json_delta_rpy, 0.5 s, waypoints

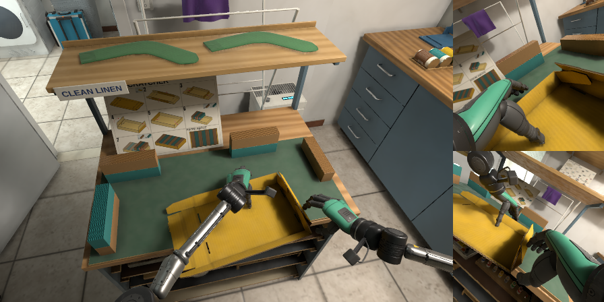R 495 -174 929, 35 26 -90, 88 23 41, 60, tips 15 9 125, 21 85 125, 4 84 126, -12 85 122, -28 87 109. L 656 -15 898, 13 -28 -95, -96 20 -19, 96, tips 15 12 123, 21 -105 124, 4 -106 125, -12 -107 122, -28 -104 103. Base. Camera 183 163 1643, 66 -14 -74, -20 -98 1

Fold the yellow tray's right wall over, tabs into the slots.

{"right": {"position": {"x": -18.4, "y": 5.8, "z": -9.8}, "rotation": {"roll": 15.7, "pitch": -2.9, "yaw": -24.5}, "grip": 0.62, "thumb": {"thumb_x": 0.1, "thumb_y": 0.1, "thumb_z": 0.0}, "index": {"index_x": 1.0, "index_y": -2.0, "index_z": 1.0}, "middle": {"middle_x": 0.0, "middle_y": -0.2, "middle_z": 0.0}, "ring": {"ring_x": 0.0, "ring_y": -0.4, "ring_z": -0.1}, "little": {"little_x": 0.4, "little_y": -0.5, "little_z": 0.5}}, "left": {"position": {"x": -0.2, "y": 0.4, "z": -9.8}, "rotation": {"roll": 0.0, "pitch": -1.0, "yaw": 0.2}, "thumb": {"thumb_x": 0.5, "thumb_y": 0.0, "thumb_z": 0.1}, "index": {"index_x": 0.1, "index_y": -0.8, "index_z": 0.0}, "middle": {"middle_x": 0.0, "middle_y": -0.2, "middle_z": 0.0}, "little": {"little_x": -0.3, "little_y": -1.2, "little_z": -0.9}}, "base": {"forward": 0.1, "left": 0.0, "turn_left": 0.0}}
